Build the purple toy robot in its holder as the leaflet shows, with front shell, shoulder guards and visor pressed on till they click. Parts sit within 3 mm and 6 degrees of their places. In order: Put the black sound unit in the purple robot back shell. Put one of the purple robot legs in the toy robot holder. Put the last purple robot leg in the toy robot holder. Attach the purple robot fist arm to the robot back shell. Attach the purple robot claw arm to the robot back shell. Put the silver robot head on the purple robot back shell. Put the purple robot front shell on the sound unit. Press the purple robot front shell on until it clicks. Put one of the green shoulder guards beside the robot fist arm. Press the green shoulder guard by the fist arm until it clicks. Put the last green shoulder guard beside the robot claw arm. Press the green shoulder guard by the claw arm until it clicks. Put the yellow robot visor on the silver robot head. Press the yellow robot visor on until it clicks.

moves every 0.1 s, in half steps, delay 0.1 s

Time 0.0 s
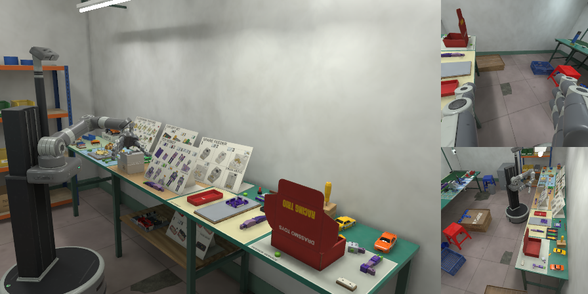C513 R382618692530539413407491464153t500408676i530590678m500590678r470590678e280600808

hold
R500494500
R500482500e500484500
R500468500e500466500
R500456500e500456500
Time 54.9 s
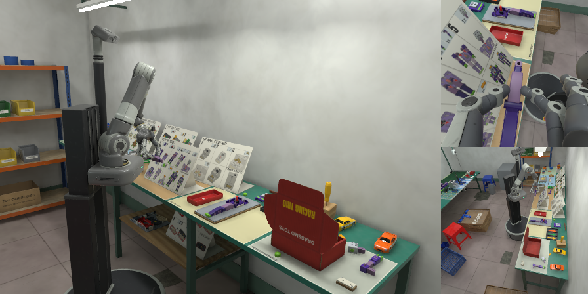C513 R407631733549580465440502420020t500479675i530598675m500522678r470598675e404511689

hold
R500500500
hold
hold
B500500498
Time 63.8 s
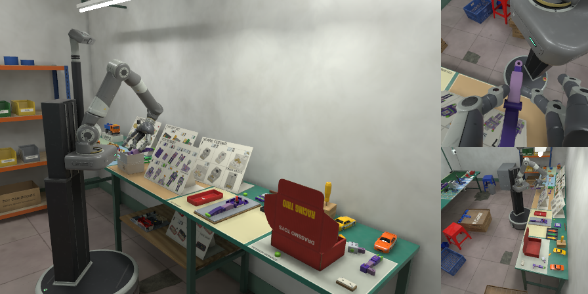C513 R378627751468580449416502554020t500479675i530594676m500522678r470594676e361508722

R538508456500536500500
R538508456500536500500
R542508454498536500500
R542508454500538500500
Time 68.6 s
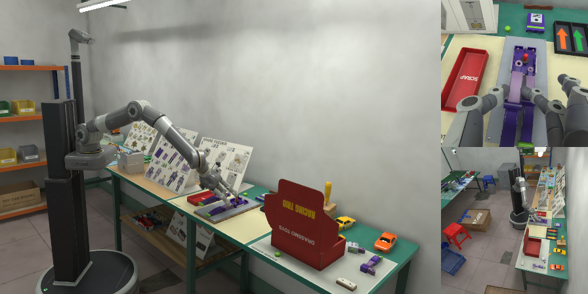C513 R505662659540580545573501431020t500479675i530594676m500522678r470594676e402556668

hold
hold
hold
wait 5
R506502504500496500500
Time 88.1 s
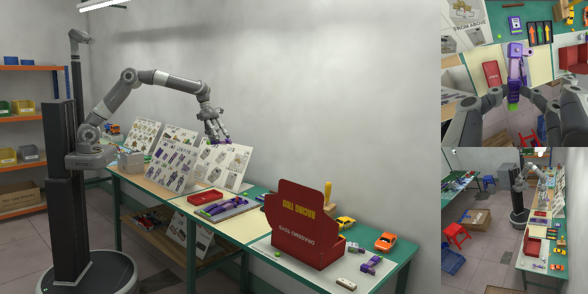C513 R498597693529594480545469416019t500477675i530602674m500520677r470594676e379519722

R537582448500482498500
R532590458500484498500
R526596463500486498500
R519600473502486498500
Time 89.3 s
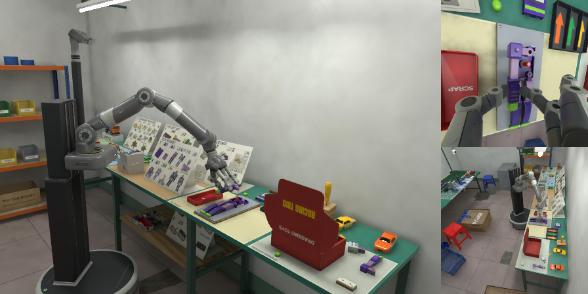C513 R509660676533593488563468429019t500477675i530602674m500520677r470594676e404543707

R498528502
R498510502
hold
R500500502
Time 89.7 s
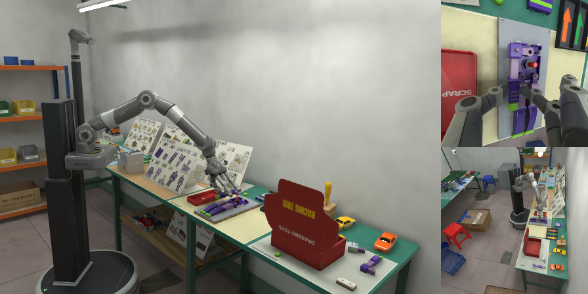C513 R509665676534593488563468429019t500477675i530602674m500520677r470594676e406547707

hold
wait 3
R506504506498498504500
R509506511496498506500
R508510508
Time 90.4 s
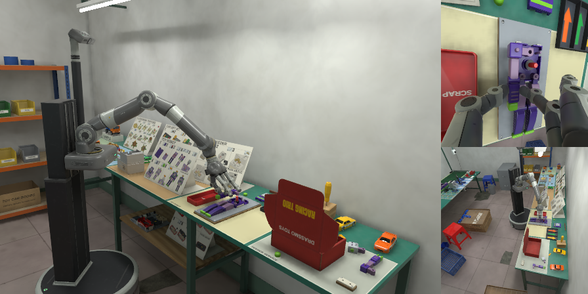C513 R510665677533594487564468430019t500477675i530602674m500520677r470594676e406548707

R502512502498500502500
R500514498
R500516500
R500514500
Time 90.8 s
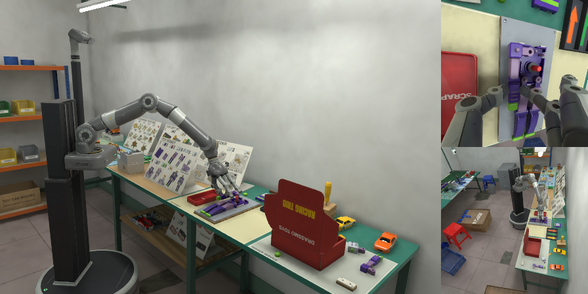C513 R511668678531594486565468431019t500477675i530602674m500520677r470594676e408551709

R500512500
R500512500
R498510500
hold
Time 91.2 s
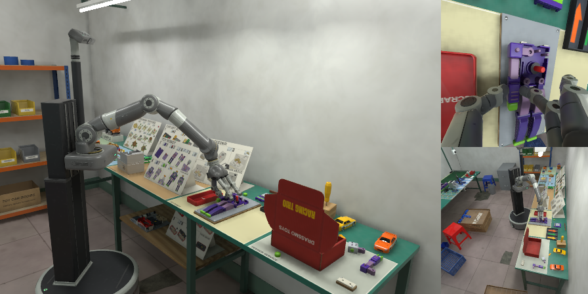C513 R511671678531594486565468431019t500477675i530602674m500520677r470594676e409553709

R500500500
hold
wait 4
Rt500512496i500503498m500483494
Rt500501500i500501500m500499500
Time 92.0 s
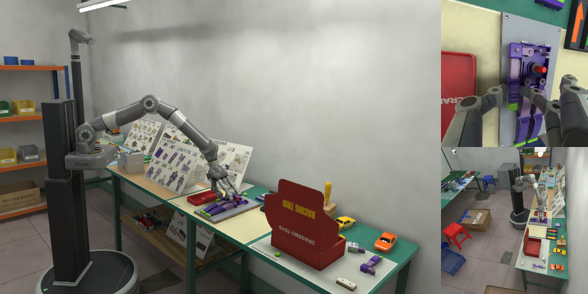C513 R511671678531594486565468431019t500477675i530602674m500520677r470594676e409553709

Rt500498500m500501500
Rt500497500m500502500
Rm500502499
Rt500498500m500502500r500502499
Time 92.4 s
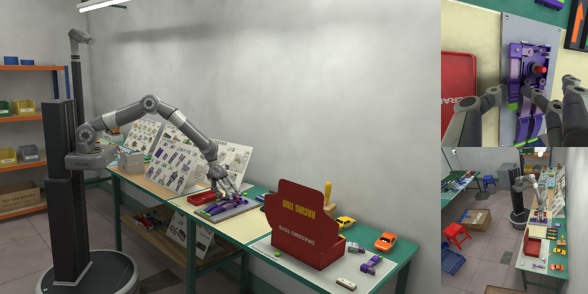C513 R511671678531594486565468431025t500475675i530602674m500522678r470594676e409553709

Rt500499500i500510493m500503500r500514493
Rt500499500i500516489r500520489
R500494500t500499500i500516489r500520488
R500486500i500511491m500501500r500517488
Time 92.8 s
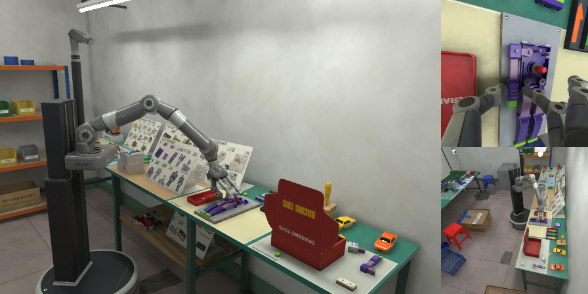C513 R511671678531594486565468431028t500473675i530613666m500525678r470609669e409553709

R500468500i500507494r500511491
R498448500r500507494
R500440500t500499500i500507494r500504497
R500448500
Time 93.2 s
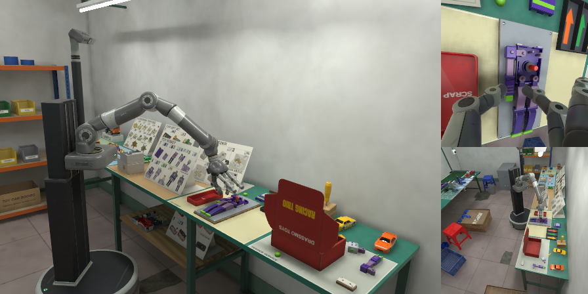C513 R511663678531594486565468431030t500473675i530620661m500525678r470623658e407549709

R502464500i500504496r500501499
R500484500
Ri500502498
Ri500504496r500504496
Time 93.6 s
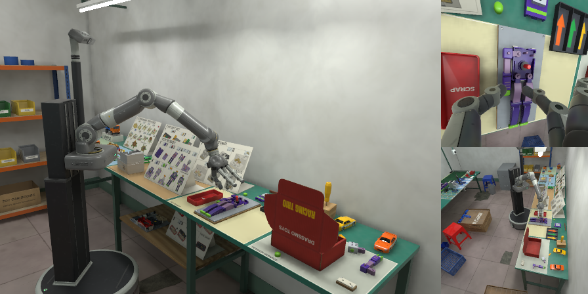C513 R511656678531594486565468431030t500472675i530621660m500525678r470621660e405545709

Rr500505496
hold
hold
Ri500503497r500501499 B500500497
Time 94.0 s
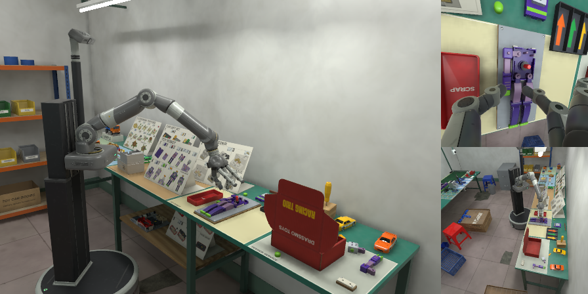C513 R511656678531594486565468431030t500472675i530622659m500525678r470625657e405545709

B500500490
B500500479
R500500496 B500500467
B500500456
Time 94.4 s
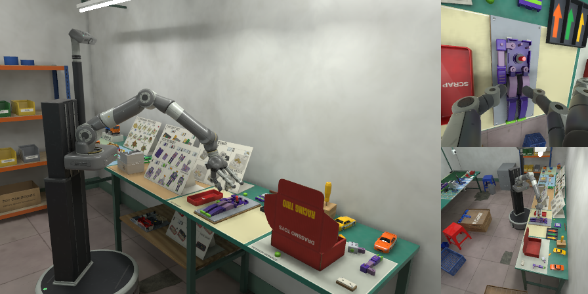C513 R509656669530594484562468428030t500472675i530621660m500525678r470625656e405545706

R498500496502500500500i500503497 B500500447
B500500440
B500500433
R500500498i500503497 B500500428
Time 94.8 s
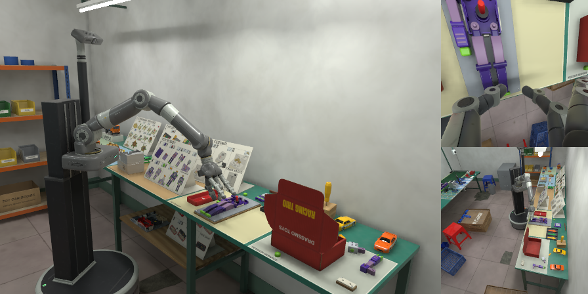C513 R500656634527594480548468418030t500472675i530620661m500525678r470625656e403545690

B500500425
B500500423
Ri500503497 B500500423
B500500425
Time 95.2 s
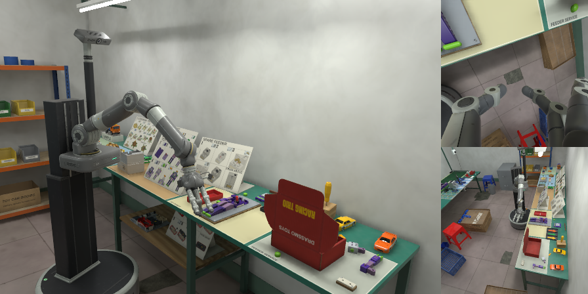C513 R478656591522594474528469409030t500472675i530619662m500525678r470625656e397545668

Ri500503497 B500500429
Ri500507494 B500500434
Ri500507494 B500500441
Ri500508493 B500500449
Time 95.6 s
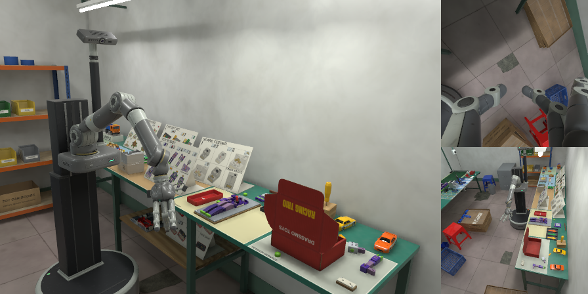C513 R449656557516594470508469405030t500472675i530620661m500525678r470625656e387545649

R501498502i500503497 B500500458
B500500468
R503500503 B500500480
B500500491
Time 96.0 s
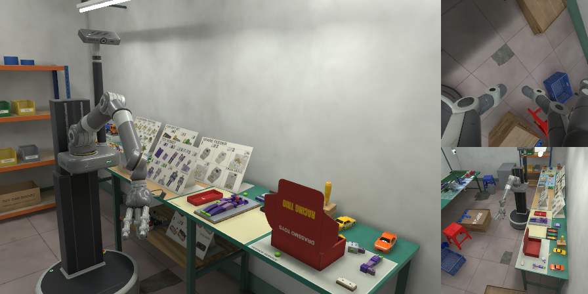C513 R431656542513594469497469405030t500472675i530624657m500525678r470625656e378545639

R503500503 B502500498
B506500501
B512500501
B517500501
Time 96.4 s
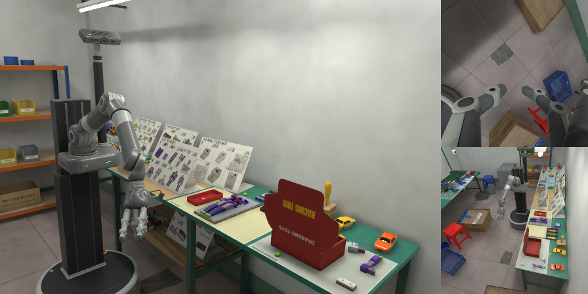C513 R431656540512594468496469405030t500472675i530625657m500525678r470625656e378545637

B522500500
B527500500
B532500501
B536500501
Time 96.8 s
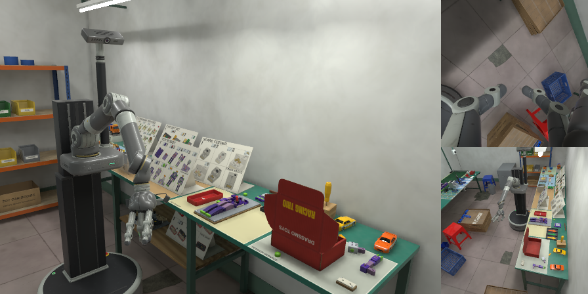C513 R437656533512594468496468405030t500472675i530625657m500525678r470625656e385545630

B541500500
B545500500
B549500501
B553500501
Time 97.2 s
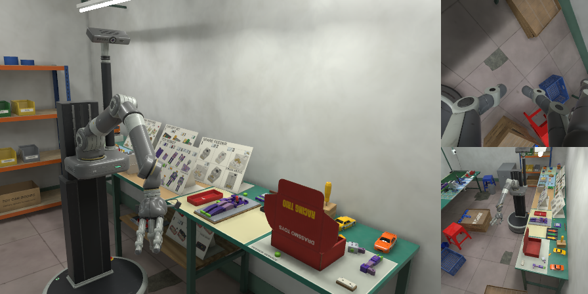C513 R451656518512594468496469405030t500472675i530625657m500525678r470625656e397545617

B557500501
B560500500
B562500500
B565500501
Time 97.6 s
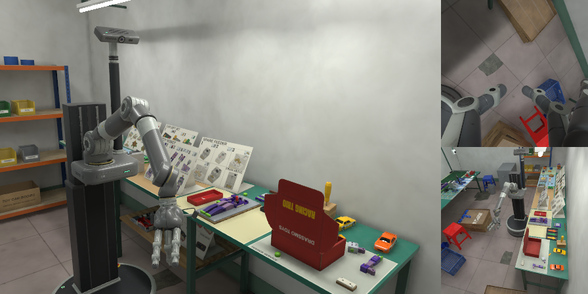C513 R467656502512594468497469405030t500472675i530625657m500525678r470625656e414545599

B568500501
B569500501
B571500501
B572500501
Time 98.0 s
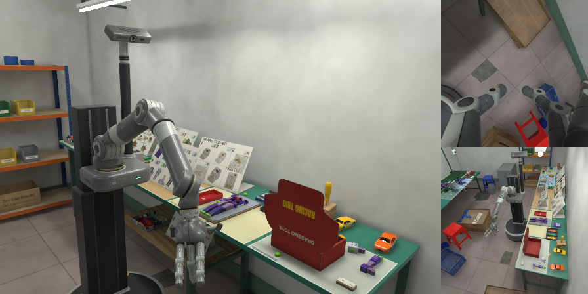C513 R490656478512594468497469405030t500472675i530625657m500525678r470625656e434545578

B573500501
B573500501
B573500500
B573500500
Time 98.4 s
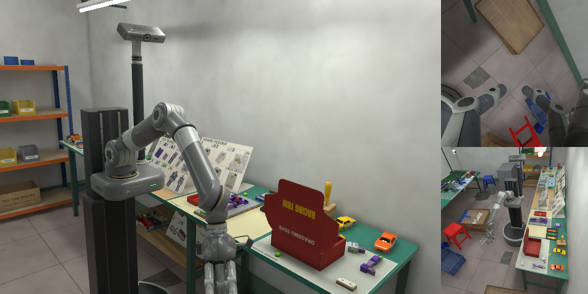C513 R512656454512594468497469405030t500472675i530625657m500525678r470625656e456545554

B572500501
B571500501
B570500501
B568500501
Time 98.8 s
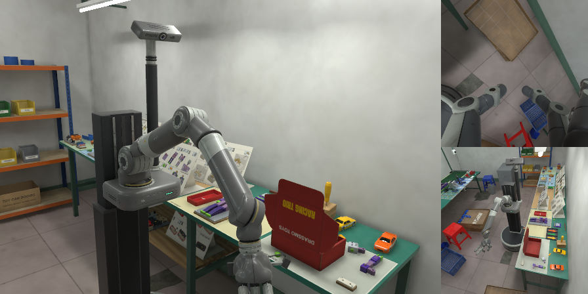C513 R534656431513594468497469405030t500472675i530625657m500525678r470625656e478545531

B565500501
B563500501
B560500500
B557500500
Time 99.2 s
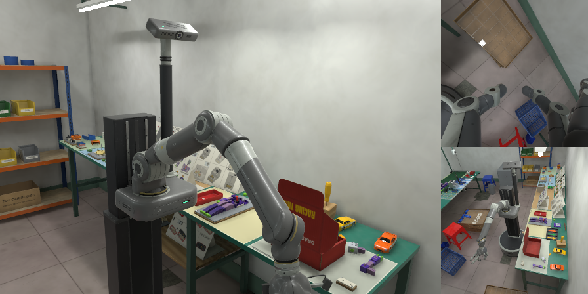C513 R554656410513594469497469405030t500472675i530625657m500525678r470625656e498545509

B553500501
B550500501
B546500500
B542500500
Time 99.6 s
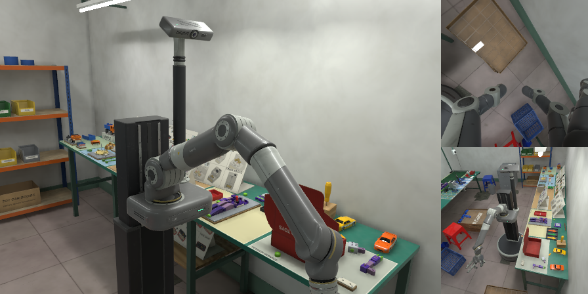C513 R571656394513594469498469405030t500472675i530625657m500525678r470625656e515545492

B537500501
B532500501
B528500500
B523500500
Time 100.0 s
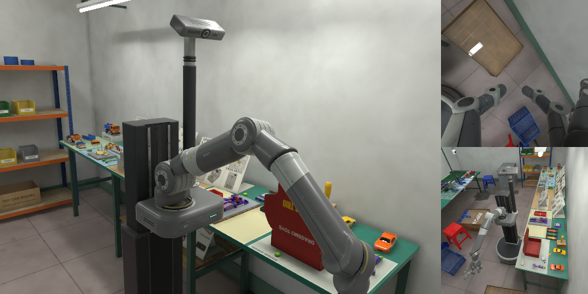C513 R582656382513594469498469405030t500472675i530625657m500525678r470625656e526545480

B518500500
B512500500
B507500500
B503500501
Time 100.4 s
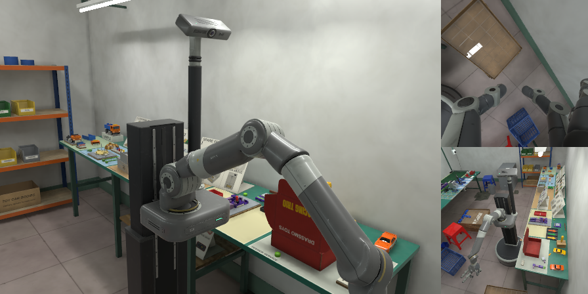C513 R587657377513594469498469405030t500472675i530625657m500525678r470625656e532545474

B500500507
B499500518
B500500530
R504500502 B500500540
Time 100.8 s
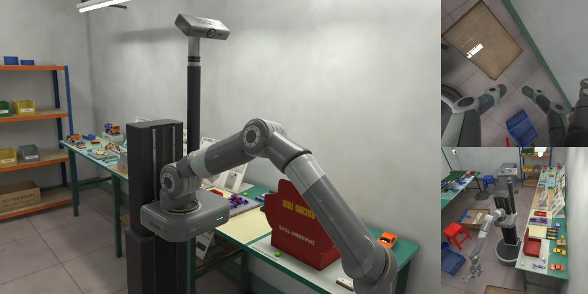C513 R593656382514594469501469405030t500472675i530625657m500525678r470625656e534545475

R504500502 B500500549
B500500558
R502498503 B500500565
B500500570
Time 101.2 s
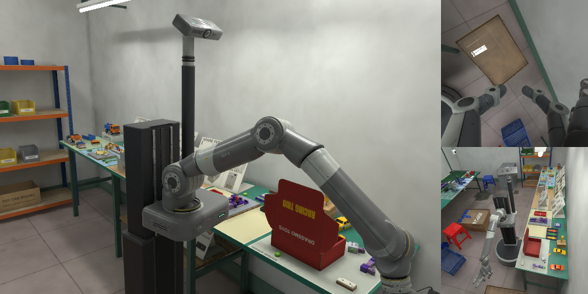C513 R617656405519594472516469406030t500472675i530625657m500525678r470625656e543545487

B500500574
R498500501500498500500 B500500576
B500500577
B500500576
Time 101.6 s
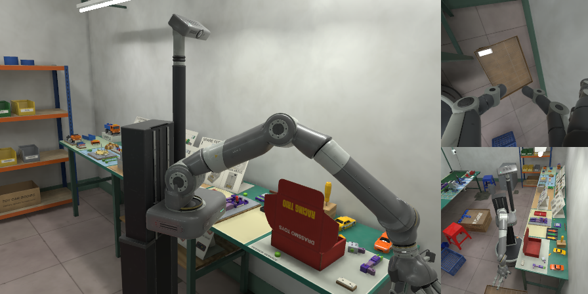C513 R643656445525594477538469413030t500472675i530625657m500525678r470625656e553545507

B500500573
B500500568
B500500561
B500500554
